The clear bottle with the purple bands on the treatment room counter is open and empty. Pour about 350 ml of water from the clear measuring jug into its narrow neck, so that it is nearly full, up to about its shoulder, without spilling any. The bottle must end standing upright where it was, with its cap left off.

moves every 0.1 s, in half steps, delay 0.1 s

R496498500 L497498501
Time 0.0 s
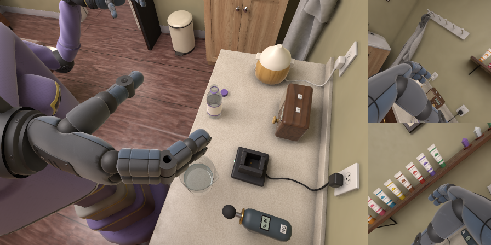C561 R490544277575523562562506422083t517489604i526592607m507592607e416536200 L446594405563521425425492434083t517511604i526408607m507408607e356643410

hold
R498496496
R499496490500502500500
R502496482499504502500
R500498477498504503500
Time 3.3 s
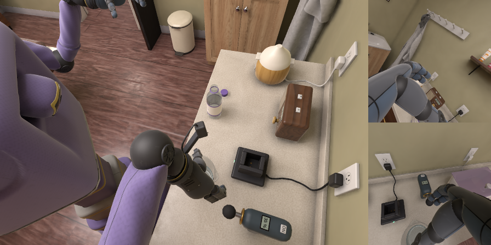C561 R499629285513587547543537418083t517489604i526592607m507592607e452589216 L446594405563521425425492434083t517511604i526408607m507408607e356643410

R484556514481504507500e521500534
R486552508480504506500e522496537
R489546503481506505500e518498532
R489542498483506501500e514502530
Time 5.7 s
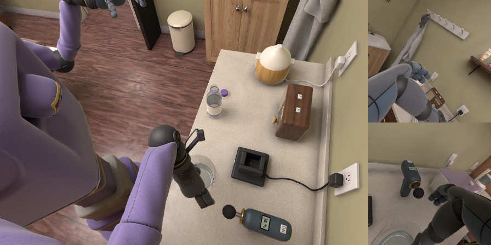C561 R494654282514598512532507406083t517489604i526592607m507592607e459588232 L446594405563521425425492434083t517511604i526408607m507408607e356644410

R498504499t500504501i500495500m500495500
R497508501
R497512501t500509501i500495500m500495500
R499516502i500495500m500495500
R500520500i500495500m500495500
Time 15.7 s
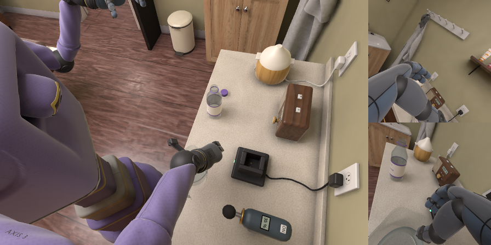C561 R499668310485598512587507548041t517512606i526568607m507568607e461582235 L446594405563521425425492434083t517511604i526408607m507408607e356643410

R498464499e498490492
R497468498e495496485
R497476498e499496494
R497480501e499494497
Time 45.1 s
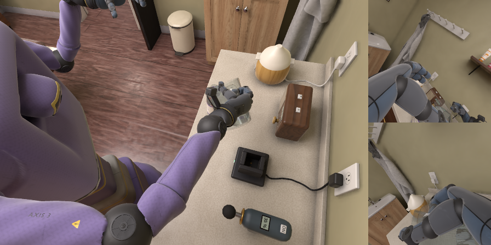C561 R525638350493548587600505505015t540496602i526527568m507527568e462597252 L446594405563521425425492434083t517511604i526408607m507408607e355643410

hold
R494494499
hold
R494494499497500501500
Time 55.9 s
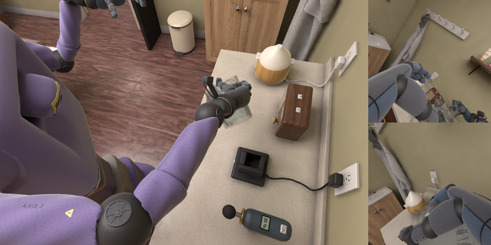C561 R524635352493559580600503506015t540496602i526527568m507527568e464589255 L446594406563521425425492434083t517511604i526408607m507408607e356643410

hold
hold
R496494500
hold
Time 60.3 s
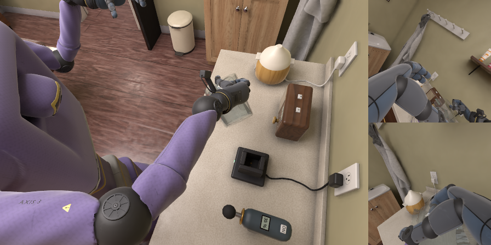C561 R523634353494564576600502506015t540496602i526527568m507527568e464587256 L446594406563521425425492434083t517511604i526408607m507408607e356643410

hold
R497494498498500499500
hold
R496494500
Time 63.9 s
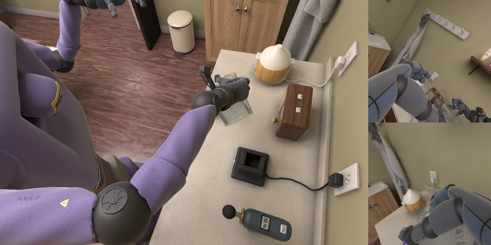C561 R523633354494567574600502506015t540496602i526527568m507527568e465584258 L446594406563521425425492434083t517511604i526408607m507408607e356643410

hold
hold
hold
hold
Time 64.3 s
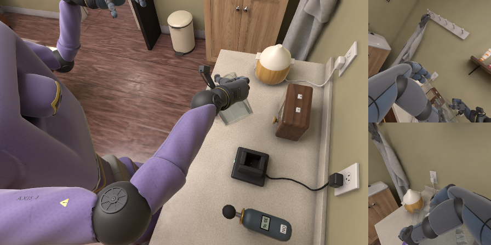C561 R523633354495568573600502506015t540496602i526527568m507527568e465584258 L446594406563521425425492434083t517511604i526408607m507408607e356643410

R496496500497500501500
hold
R496494500498500499500
hold
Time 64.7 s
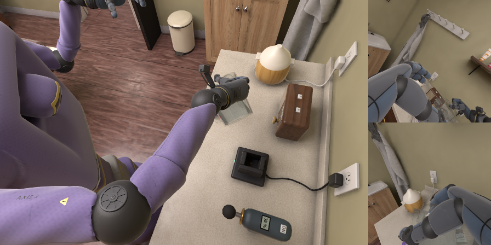C561 R523633354495568573600502506015t540496602i526527568m507527568e465584259 L446594406563521425425492434083t517511604i526408607m507408607e356643410

hold
hold
R496494500498500499500
hold
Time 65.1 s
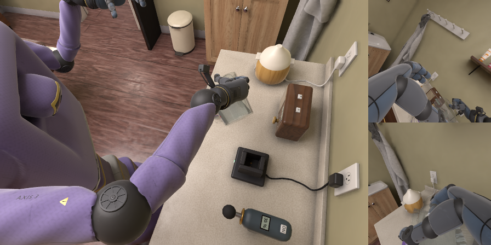C561 R523633354495569573600501506015t540496602i526527568m507527568e465584259 L446594405563521425425492434083t517511604i526408607m507408607e356643410

hold
hold
R496496500498500499500
hold
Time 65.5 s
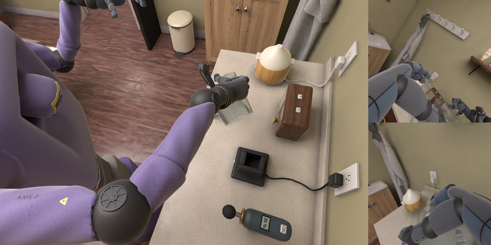C561 R523633355495569572600501506015t540496602i526527568m507527568e465584259 L446594406563521425425492434083t517511604i526408607m507408607e356643410

hold
R497494498
R497494498497500501500
hold
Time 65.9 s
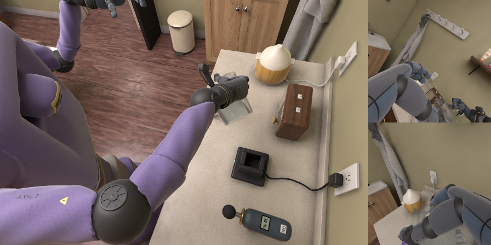C561 R523633355495569572600501506015t540496602i526527568m507527568e465583259 L446594406563521425425492434083t517511604i526408607m507408607e356643410

R496494500
hold
R494494499498500499500
hold
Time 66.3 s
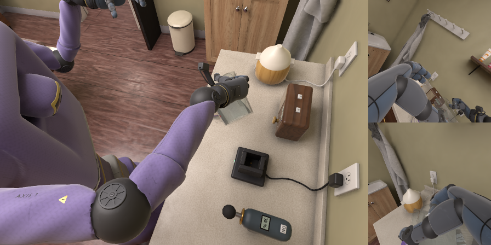C561 R523633355495570571600501506015t540496602i526527568m507527568e465583259 L446594406563521425425492434083t517511604i526408607m507408607e356643410

hold
hold
R496496500498500499500
hold
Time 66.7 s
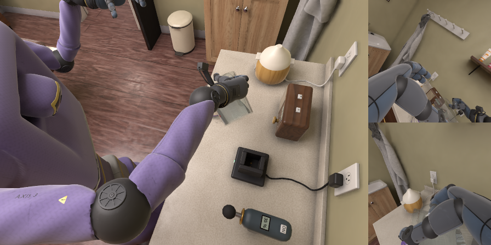C561 R522633355495570571600501506015t540496602i526527568m507527568e465583259 L446594406563521425425492434083t517511604i526408607m507408607e356643410

hold
hold
hold
R496494500498500499500
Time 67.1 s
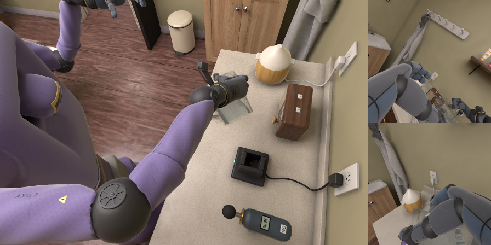C561 R522633355496570571600500506015t540496602i526527568m507527568e465583259 L446594406563521425425492434083t517511604i526408607m507408607e356643410

hold
hold
R497496498
R498498496502500501500
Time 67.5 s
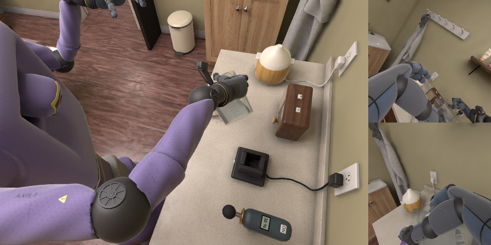C561 R522632355496571571600500506015t540496602i526527568m507527568e465583259 L446594406563521425425492434083t517511604i526408607m507408607e356643410

R500500493503500502500
R499502490507502504500
R500502488510500504500
R500504488510500504500e500508496
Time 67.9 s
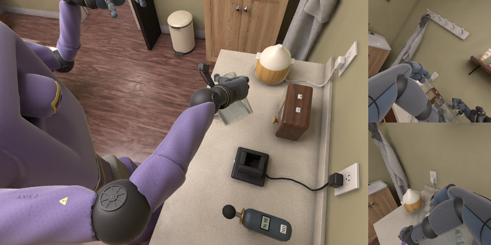C561 R523633354495568573600502505015t540496602i526527568m507527568e465585258 L446594406563521425425492434083t517511604i526408607m507408607e356643410

R502504489510500504500e499506494
R501506491509500505500e500508500
R501504491509500505500e498508496
R498500492510500504500e499506497
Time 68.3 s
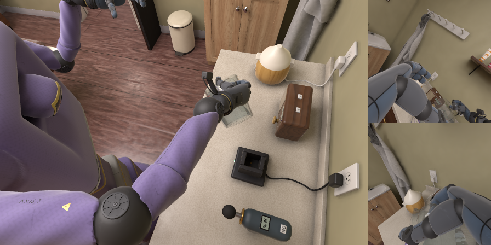C561 R524635352492562578600505506015t540496602i526527568m507527568e464587256 L446594406563521425425492434083t517511604i526408607m507408607e356643410

R497498493
R496498495502500501500
R497498498502500501500
hold
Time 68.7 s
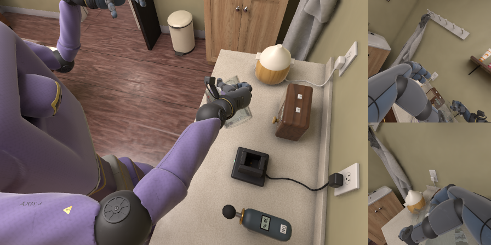C561 R524636351491558581600506506015t540496602i526527568m507527568e464588255 L446594405563521425425492434083t517511604i526408607m507408607e356643410

hold
hold
hold
hold
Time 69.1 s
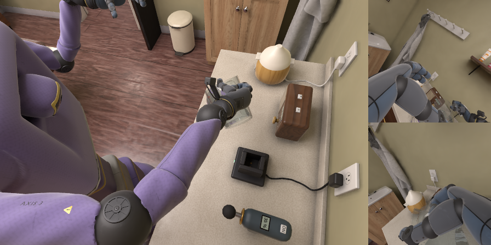C561 R524636351491558581600506506015t540496602i526527568m507527568e464588255 L446594405563521425425492434083t517511604i526408607m507408607e356643410

hold
hold
hold
hold
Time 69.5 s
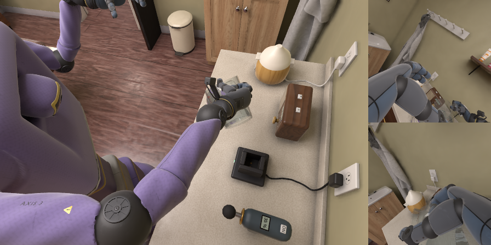C561 R524636351491558581600506506015t540496602i526527568m507527568e464588255 L446594405563521425425492434083t517511604i526408607m507408607e356643410

hold
hold
hold
hold
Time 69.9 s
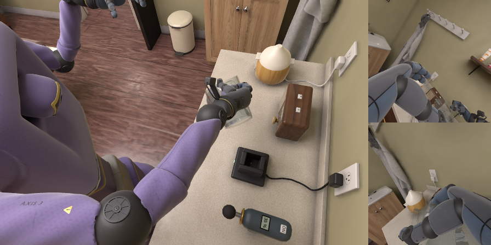C561 R524636351491558581600506506015t540496602i526527568m507527568e464588255 L446594405563521425425492434083t517511604i526408607m507408607e356643410

hold
hold
hold
hold
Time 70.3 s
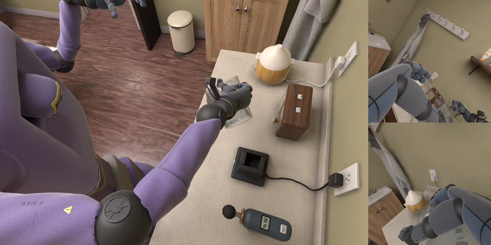C561 R524636351491558581600506506015t540496602i526527568m507527568e464588255 L446594405563521425425492434083t517511604i526408607m507408607e356643410

hold
hold
R494494499498500499500
R493494500496500500500
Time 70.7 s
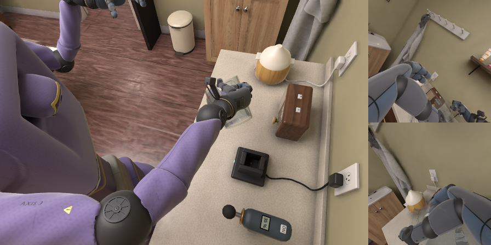C561 R524636351491558581600506506015t540496602i526527568m507527568e464588255 L446594405563521425425492434083t517511604i526408607m507408607e356643410

R493494500496502500500
R493494503496500500500
R494494501494500499500
R493490503
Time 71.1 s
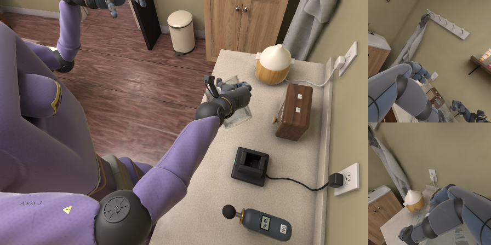C561 R524636352492561579600506506015t540496602i526527568m507527568e464586256 L446594405563521425425492434083t517511604i526408607m507408607e356643410

R493490503495500497500
R493492503492500498500
R493492503494500499500
R493490503495500497500
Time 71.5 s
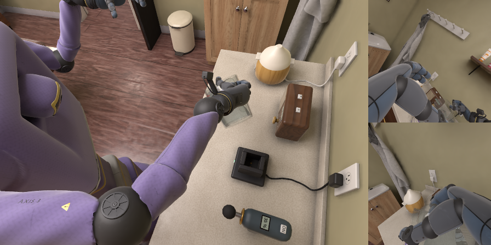C561 R523635353493564576600505505015t540496602i526527568m507527568e465585257 L446594405563521425425492434083t517511604i526408607m507408607e356643410

R493490503495500497500
R493490503494500499500
R493492503494500499500
R493492503495500497500
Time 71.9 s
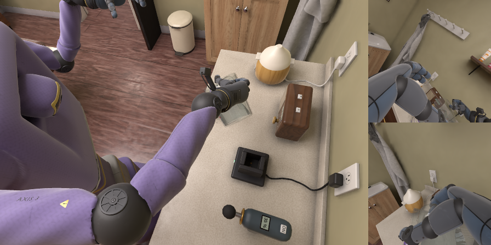C561 R523634354494567574600504505015t540496602i526527568m507527568e465584258 L446594405563521425425492434083t517511604i526408607m507408607e356643410

R493492503495500497500
R494492501495500497500
R494494501
R494494501496500500500
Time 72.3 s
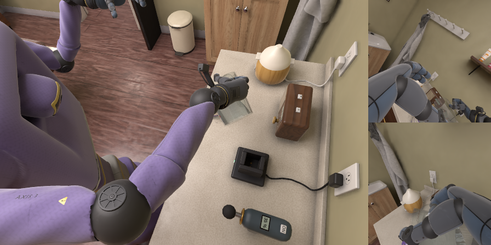C561 R522633354495569572600502505015t540496602i526527568m507527568e465583259 L446594406563521425425492434083t517511604i526408607m507408607e356643410

hold
hold
R497496498
R496494500498500499500
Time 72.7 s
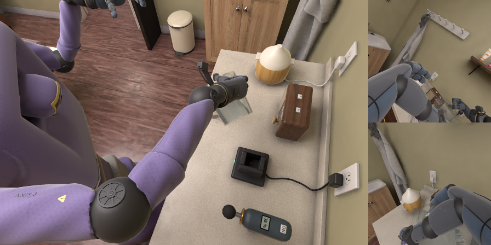C561 R522633355495571571600502505015t540496602i526527568m507527568e465582259 L446594406563521425425492434083t517511604i526408607m507408607e356643410

hold
hold
hold
hold
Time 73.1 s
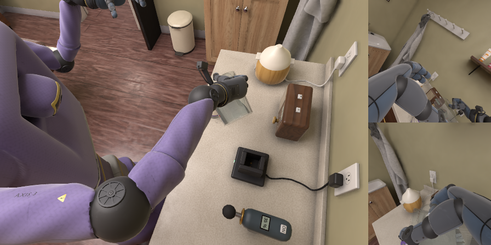C561 R522633355496571570600501505015t540496602i526527568m507527568e465582260 L446594406563521425425492434083t517511604i526408607m507408607e356643410

R497496498498500499500
hold
R496494500
hold
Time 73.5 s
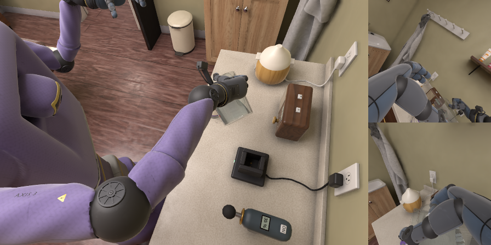C561 R522633355496571570600501505015t540496602i526527568m507527568e465582260 L446594406563521425425492434083t517511604i526408607m507408607e356643410

hold
R496496500498500499500
hold
R496494500
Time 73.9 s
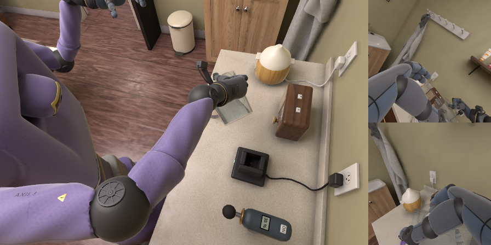C561 R522632355496572570600501505015t540496602i526527568m507527568e465582260 L446594406563521425425492434083t517511604i526408607m507408607e356643410

hold
R497494498498500499500
hold
R496496500
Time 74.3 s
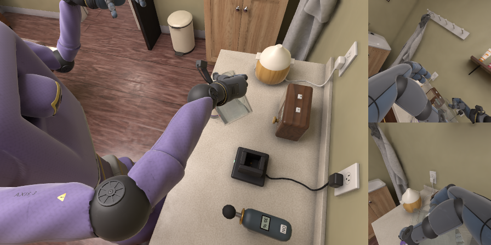C561 R522632355496572569600500505015t540496602i526527568m507527568e465582260 L446594406563521425425492434083t517511604i526408607m507408607e356643410

hold
R496496500497500501500
hold
R497494498
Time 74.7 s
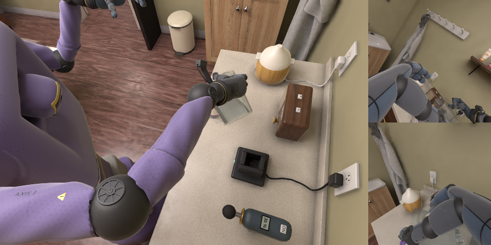C561 R522632356496572569600501505015t540496602i526527568m507527568e465581260 L446594406563521425425492434083t517511604i526408607m507408607e356643410

R495494497498500499500
hold
hold
R497496501
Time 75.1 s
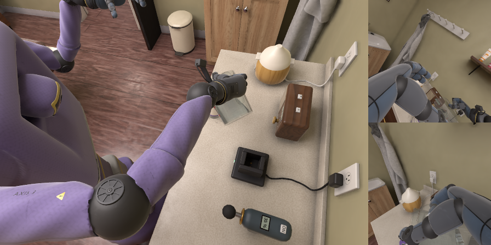C561 R522632355496573568600500505015t540496602i526527568m507527568e465581260 L446594406563521425425492434083t517511604i526408607m507408607e356643410

hold
R497496498
R496498495502500501500
R498500492503500502500
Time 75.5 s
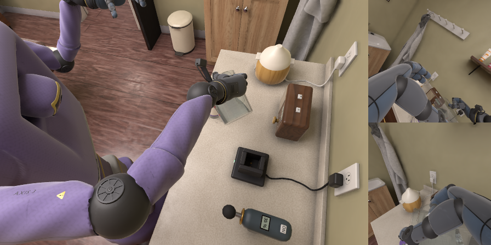C561 R522632356496573569600500505015t540496602i526527568m507527568e465581260 L446594406563521425425492434083t517511604i526408607m507408607e356643410

R499502490506500501500
R502502489510500504500
R502504489511500505500
R502504489511500505500
